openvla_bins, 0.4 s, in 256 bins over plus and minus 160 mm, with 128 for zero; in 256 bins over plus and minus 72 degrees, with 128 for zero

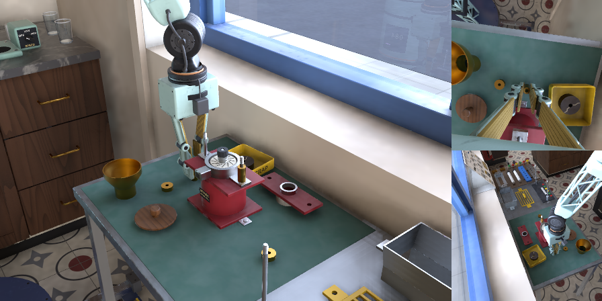R -81 42 1227, 2 87 49, 82 -30 49, 17. Base. Camera 677, -2 -87 -49

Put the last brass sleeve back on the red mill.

129 72 93 128 128 128 0 128 128 128
